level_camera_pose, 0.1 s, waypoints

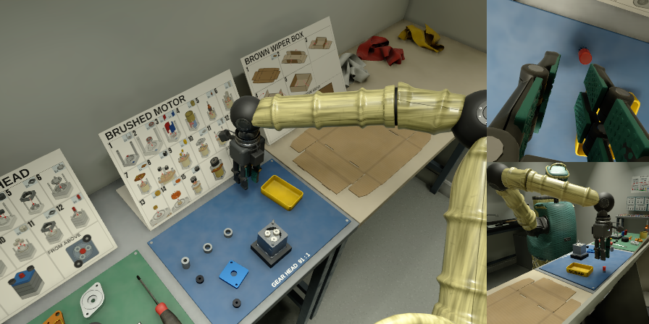R 17 811 680, 0 100 0, 75 1 66, 27. Camera 890, 1 74 67, 100 -1 0
R504703420500600500575501566027

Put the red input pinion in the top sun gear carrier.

R503705426499600501575500566027
